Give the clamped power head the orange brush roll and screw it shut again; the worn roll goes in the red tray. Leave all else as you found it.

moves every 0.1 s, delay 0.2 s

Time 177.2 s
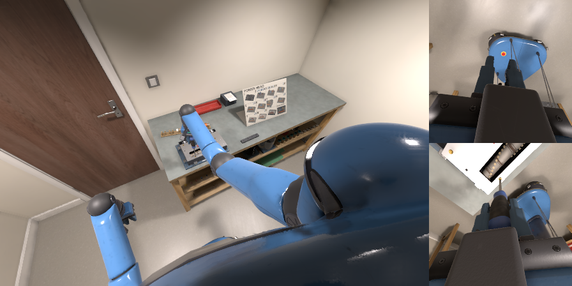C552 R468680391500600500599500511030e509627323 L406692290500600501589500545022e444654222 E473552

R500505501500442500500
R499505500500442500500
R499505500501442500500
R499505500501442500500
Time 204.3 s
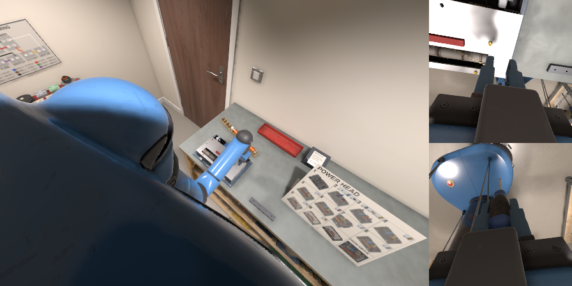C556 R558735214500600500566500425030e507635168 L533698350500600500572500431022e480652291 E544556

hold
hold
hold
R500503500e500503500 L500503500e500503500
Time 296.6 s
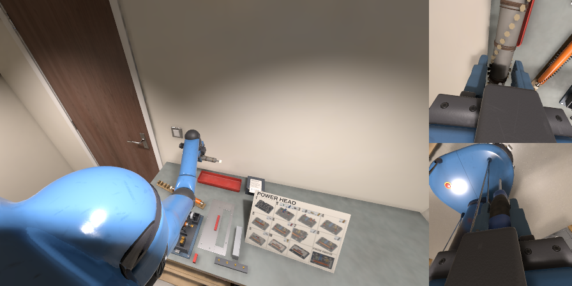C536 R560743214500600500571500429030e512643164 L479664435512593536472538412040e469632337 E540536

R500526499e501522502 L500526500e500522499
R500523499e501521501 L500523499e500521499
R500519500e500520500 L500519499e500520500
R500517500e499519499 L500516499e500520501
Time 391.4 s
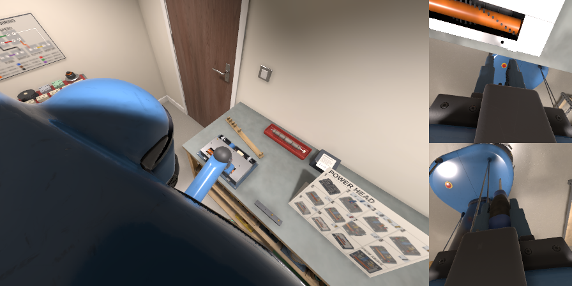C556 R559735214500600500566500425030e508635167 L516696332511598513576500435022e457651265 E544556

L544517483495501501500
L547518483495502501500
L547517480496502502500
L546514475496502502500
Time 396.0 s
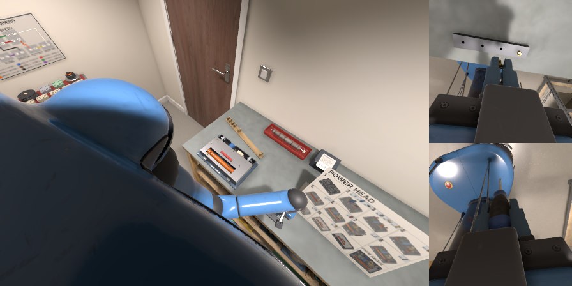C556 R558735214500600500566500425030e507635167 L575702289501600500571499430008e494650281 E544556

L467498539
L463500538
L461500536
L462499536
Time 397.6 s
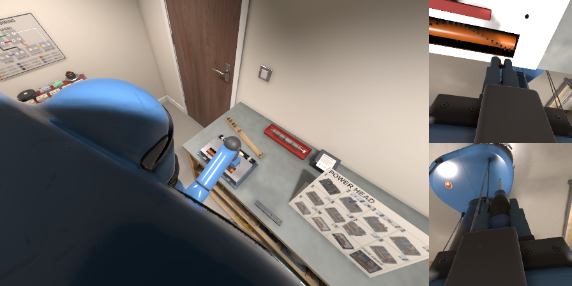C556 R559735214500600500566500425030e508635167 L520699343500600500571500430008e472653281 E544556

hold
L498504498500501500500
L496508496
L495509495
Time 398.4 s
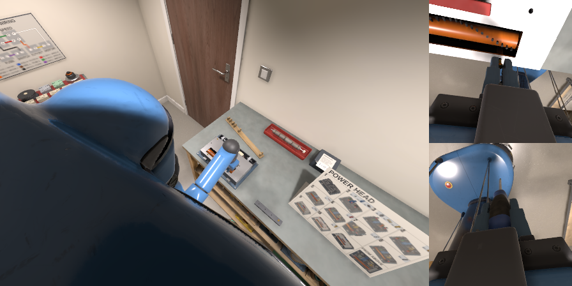C556 R559735214500600500566500425030e508635167 L518704341500600500571500429008e470653278 E544556

hold
hold
hold
L500501500
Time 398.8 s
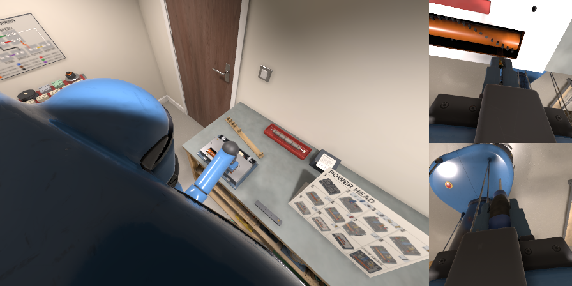C556 R559735213500600500566500425030e508635167 L518705341500600500571500429008e470653278 E544556

L500503500
hold
L500501501
hold
hold
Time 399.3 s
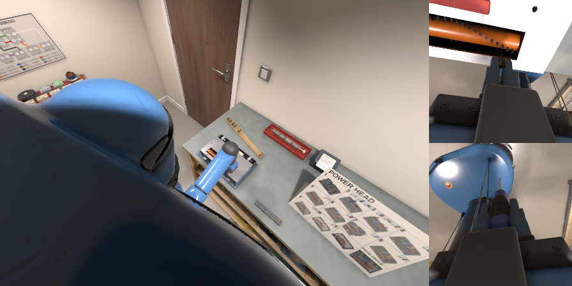C556 R559735214500600500566500425030e508635167 L518706341500600500571500429008e470653278 E544556

L500501500
L500502500500500500514
hold
hold
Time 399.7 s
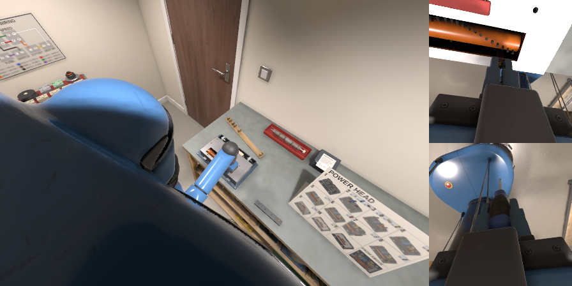C556 R559735214500600500566500425030e508635167 L518707341500600500571500429008e470653278 E544556

L500500500
hold
hold
L500498500
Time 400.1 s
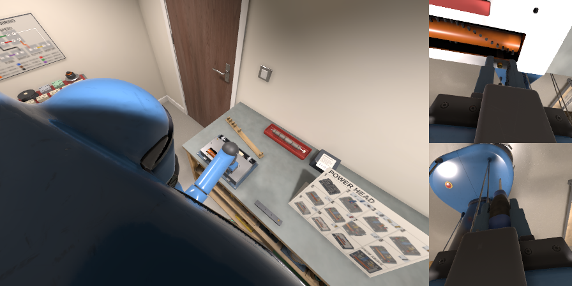C556 R559735214500600500566500425030e508635167 L518707341500600500571500429022e470653278 E544556

L500491500
L499484499
L498480497
L497480496
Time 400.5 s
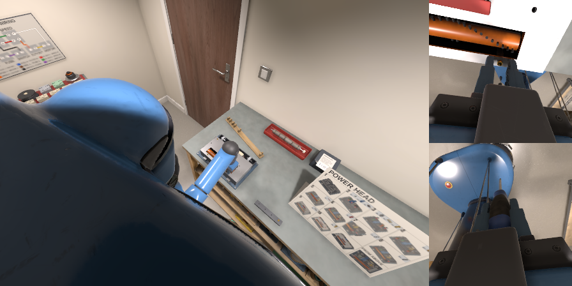C556 R559735214500600500566500425030e508635167 L518703341500600500571500429022e470653278 E544556

L498488497
hold
hold
hold
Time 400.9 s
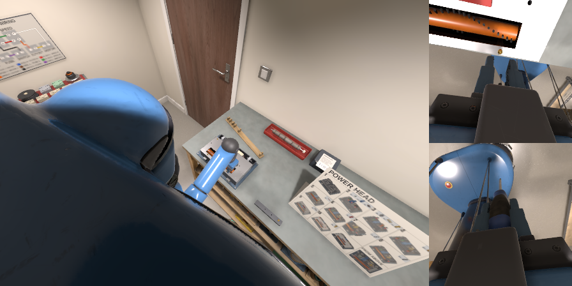C556 R559735214500600500566500425030e508635167 L517698340500600500571500429022e469653277 E544556

L516498484503502500500
L532496467506505499500
L535496458507507497500
L533495455506507496500
L529495453505507495500
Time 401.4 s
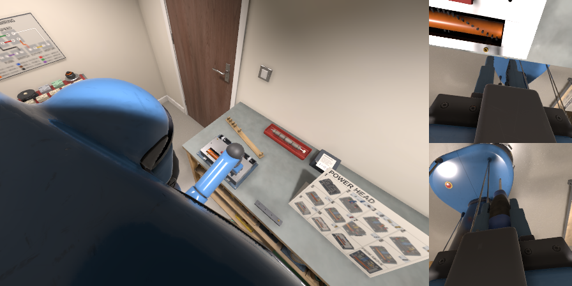C556 R559735213500600500566500425030e508635167 L526697331501600506567504426022e466653274 E544556

L527495453504506494500
L527500457502505494500
L529506462500503495500
L535514469498500498500
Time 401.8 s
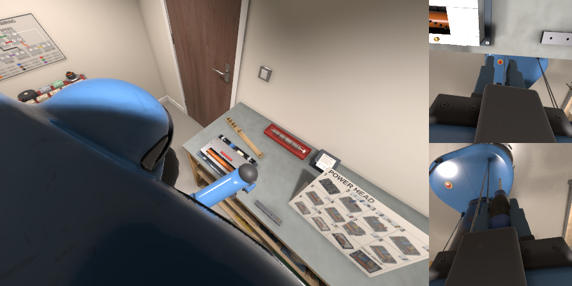C556 R559735214500600500566500425030e508635167 L539695311509599514560505420022e460653275 E544556

L540519475496498501500
L544521477494496502500
L545521476494495503500
L545520474494495503500
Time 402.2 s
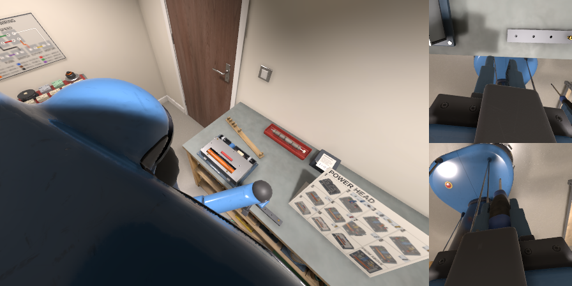C556 R559735214500600500566500425030e508635167 L554702298510599511561502421022e473653279 E544556

L544517471494494504500
L542513467495493505500
L538509467496494504500
L523504479497497502500
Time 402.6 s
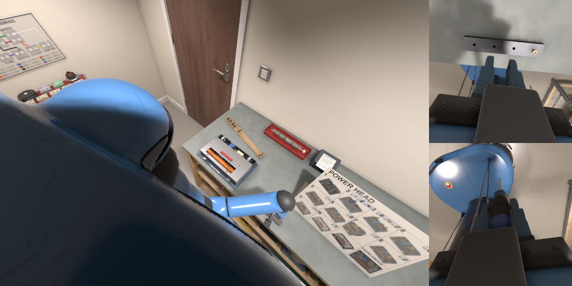C556 R559735213500600500566500425030e508635167 L574710286503600503568500426022e495650279 E544556

L507501493
L500500499
hold
hold
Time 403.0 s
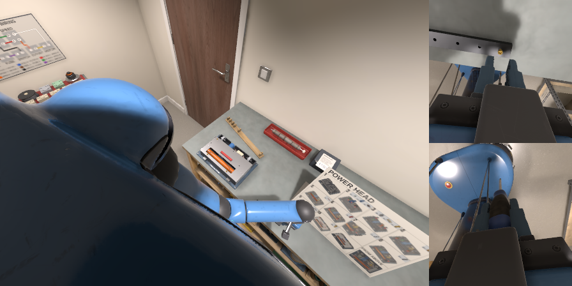C556 R558735214500600500566500425030e507635168 L582712278500600500571500429022e502647279 E544556

hold
L502512502
L504522504500499500500
L503521504
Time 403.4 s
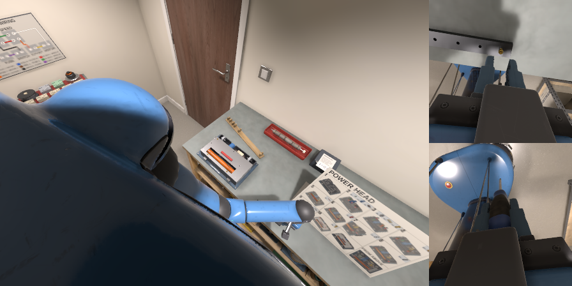C556 R559735214500600500566500425030e508635167 L582713278500600500571500429022e503647278 E544556

L501515502
L499509500
hold
hold
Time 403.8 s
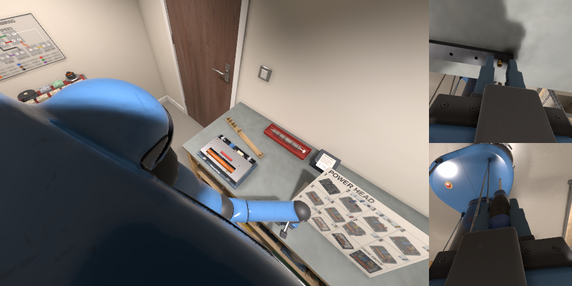C556 R558735213500600500566500425030e508635167 L583721279500600500571500430022e505646279 E544556

L500499500500500500478
hold
hold
hold
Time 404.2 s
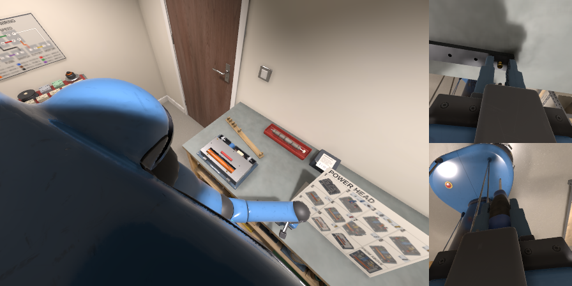C556 R559735214500600500566500425030e508635167 L583722280500600500571500430022e505646279 E544556

hold
hold
hold
L500499500
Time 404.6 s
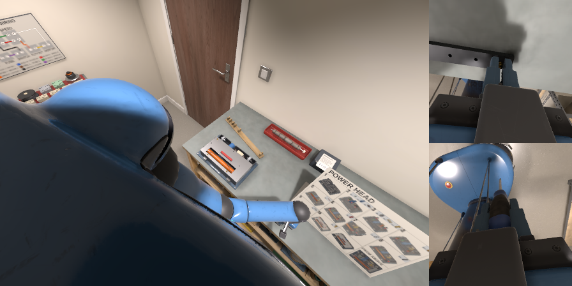C556 R559735214500600500566500425030e508635167 L583722279500600500571500430008e505646279 E544556

L500497500
L500492500
L500486500
L499480500
L499478500
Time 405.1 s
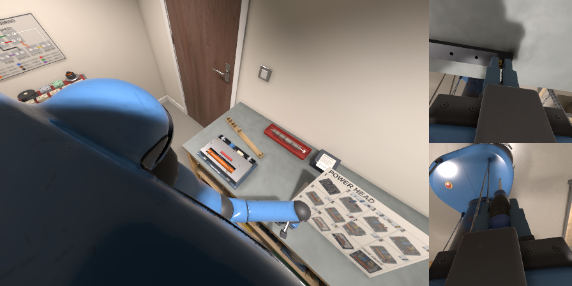C556 R559735214500600500566500425030e508635167 L583718279500600500571500430008e504647279 E544556

L500485500
hold
hold
hold
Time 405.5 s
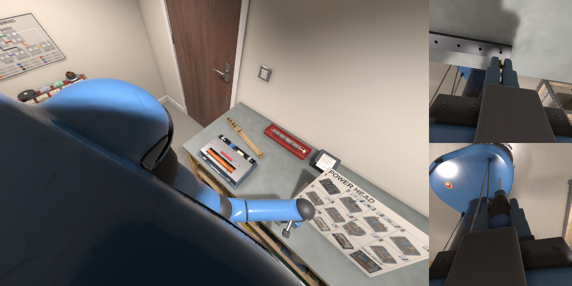C556 R559735214500600500566500425030e508635167 L583712280500600500571500430008e503647279 E544556

L500481503
L499464508
L496469519
L493483532
L490492542
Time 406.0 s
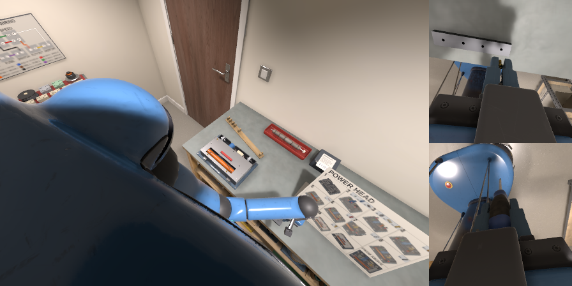C556 R559735214500600500566500425030e508635167 L583702282501600500571499430008e502647280 E544556

L488498547
L485500548
L482500547
L479500546
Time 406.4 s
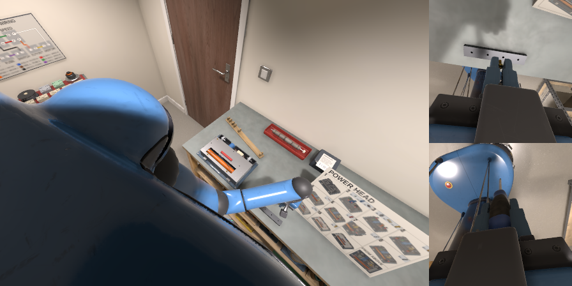C556 R559735214500600500566500425030e508635167 L578699301500600499571499430008e499648285 E544556

L477500544
L475500543
L473499542
L471499541
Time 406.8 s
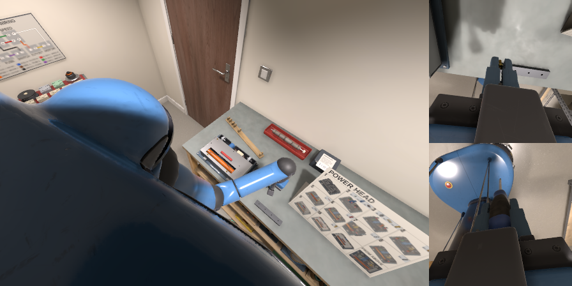C556 R559735214500600500566500425030e508635167 L569699321500600499571499430008e495649290 E544556

L469500539
L467500537
L464500535
L462499533
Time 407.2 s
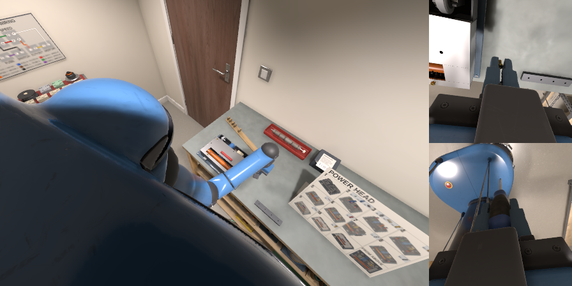C556 R559735213500600500566500425030e508635167 L555699339500600499571499430008e490650293 E544556

L464499530
L478500518
L493500505
L500500500501501501500
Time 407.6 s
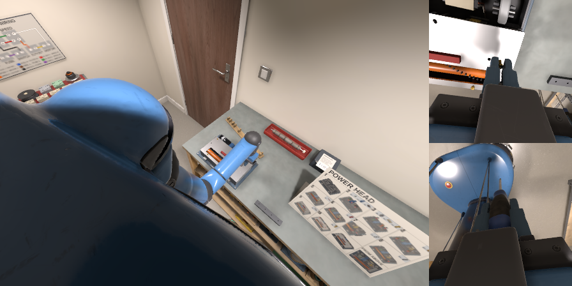C556 R559735214500600500566500425030e508635167 L540699352501600499571499430008e485650295 E544556

hold
hold
L498503498
L496507496
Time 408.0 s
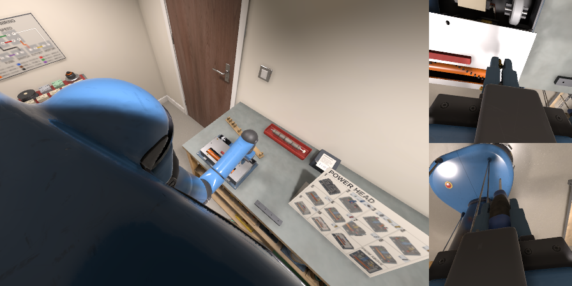C556 R558735214500600500566500425030e508635167 L539699353500600500571500429008e485650295 E544556

L495509495
L495509495
L497509497
L499508499
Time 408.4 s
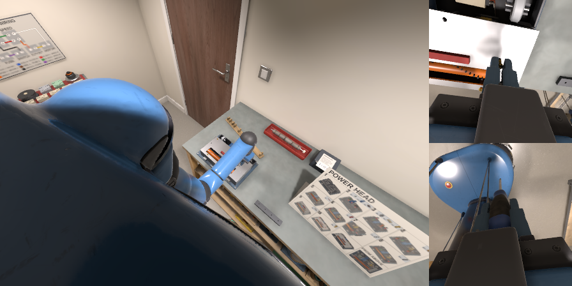C556 R559735213500600500566500425030e508635167 L538702351500600500571500429008e483651292 E544556

L500505500
hold
L500500500
L500500500
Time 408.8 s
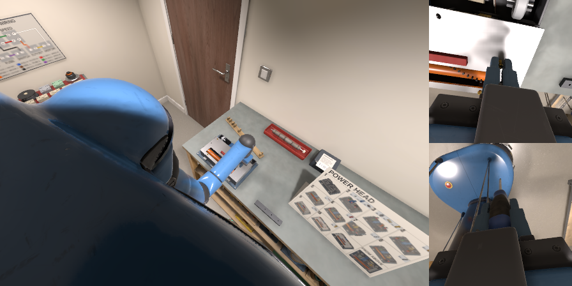C556 R559735214500600500566500425030e508635167 L537705351500600500571500429008e483651292 E544556

hold
L500501500
L500503500
hold
L500501500
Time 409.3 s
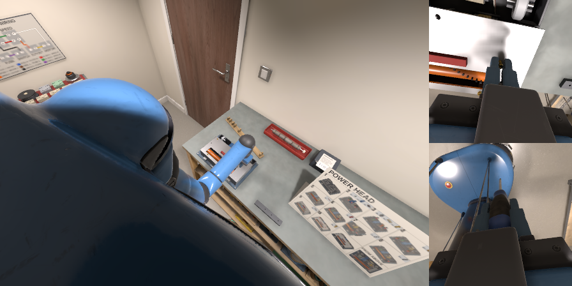C556 R559735214500600500566500425030e508635167 L537706351500600500571500429008e483651292 E544556

hold
hold
L500501500
L500502500500499500514
L500502500
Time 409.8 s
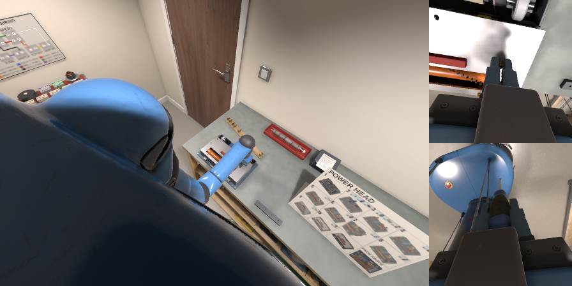C556 R559735214500600500566500425030e508635167 L537707351500600500571500429008e483651292 E544556

hold
hold
L500498500
L500491500
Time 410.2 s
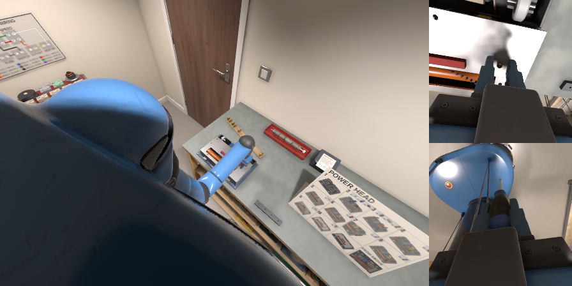C556 R559735214500600500566500425030e508635167 L537707351500600500571500430022e483651292 E544556

L499483499
L497479497
L496481496
L498489497
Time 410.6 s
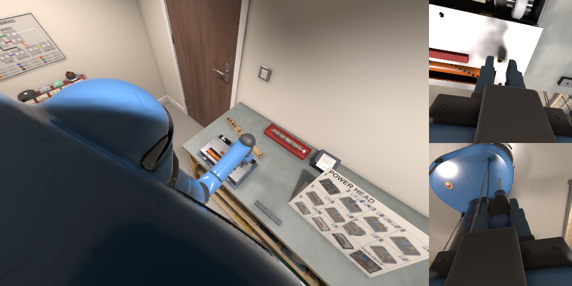C556 R559735213500600500566500425030e508635167 L537701350500600500571500430022e483651292 E544556

L499496499
hold
hold
E498500
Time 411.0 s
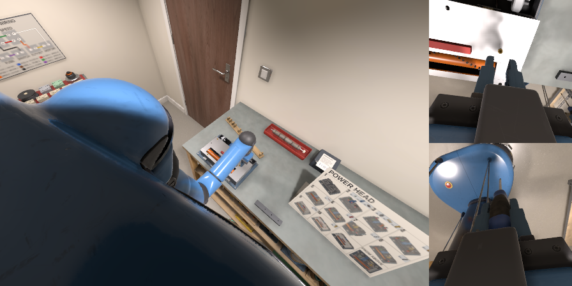C556 R559735214500600500566500425030e508635167 L536698349500600500571500430022e482651292 E544556

L500500500 E483499
E456496
E423491
E392487
E371485
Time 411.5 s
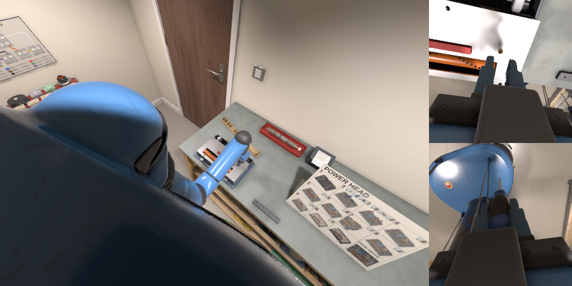C555 R560735220500600500573500432030e515636168 L523698352500600500578500438022e476652289 E538555

E361484
E366485
E383486
E412490
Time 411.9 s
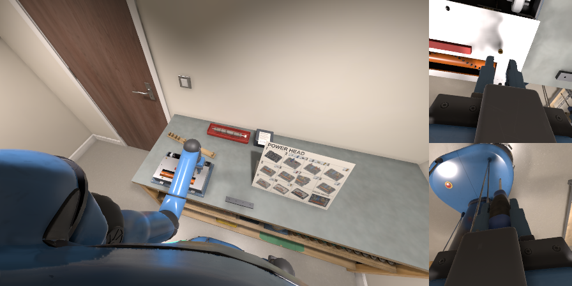C552 R558736252500600500598500481030e546637184 L457699346500600500599500488022e450653267 E506552

E447494
hold
hold
hold
